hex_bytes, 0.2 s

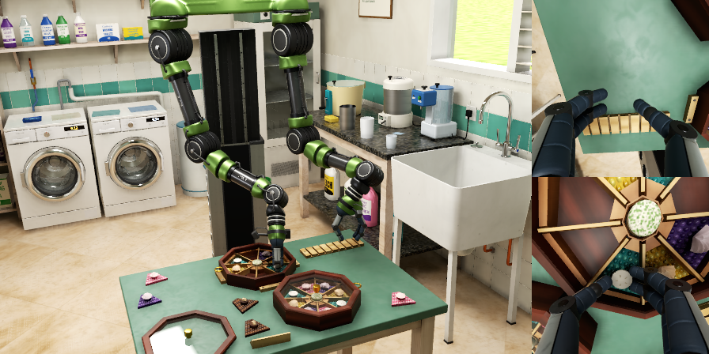R 4 890 1636, 0 100 0, 3 0 100, 23, tips 0 -20 145, 12 21 146, -12 20 146. L 257 823 1703, -1 100 0, -98 -1 -20, 36, tips 0 27 146, 12 -26 147, -12 -26 146. Base. Camera 1747, -1 33 94, 100 4 0

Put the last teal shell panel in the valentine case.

800800800800800800EFA800800800800800800800800800800800800800800800B73800800800800800800800800800800800800
